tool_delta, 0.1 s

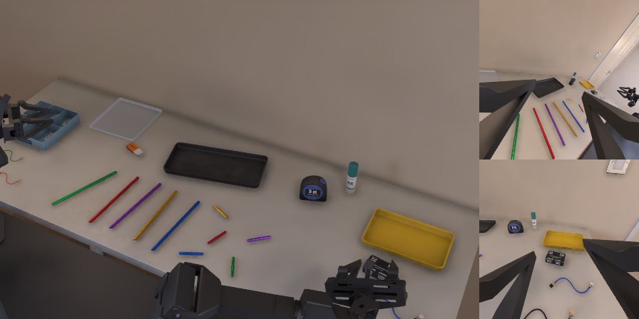R 267 962 802, 40 28 87, 90 -32 -31, 63. L -470 870 1189, 93 14 33, 36 -19 -91, 62. Camera 1144, 0 65 76, 100 1 0

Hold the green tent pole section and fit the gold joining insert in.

R502481512515498503497 L485495511502496497496
